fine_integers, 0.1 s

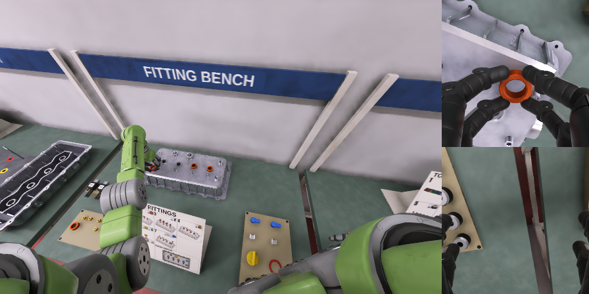R 147 -494 168, 0 0 -100, 42 91 0, 126, tips 18 -74 147, 18 74 147, -18 74 147, -18 -74 147. L 603 346 117, 0 1 -100, -11 99 1, 11, tips 19 14 146, 18 -14 145, -18 -13 145, -18 14 146. Base. Head -4 48. Camera 112 -5 813, 66 -4 -75, -7 -100 0
14727,-49353,16751,6829,30657,-67,12610,1842,-7384,14667,1842,7367,14672,-1842,7367,14672,-1842,-7366,14673,60314,34562,11679,-1700,31322,117,1143,1890,1372,14560,1842,-1371,14537,-1842,-1330,14518,-1842,1397,14573,0,0,0,-658,8408

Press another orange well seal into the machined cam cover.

14724,-49351,16753,6826,30650,-66,12610,1842,-7381,14669,1842,7362,14675,-1842,7362,14675,-1842,-7362,14675,62435,29599,11580,636,31377,41,0,1804,745,14313,1942,-356,14165,-1742,-354,14128,-1742,250,14124,-1,8,0,-659,8408
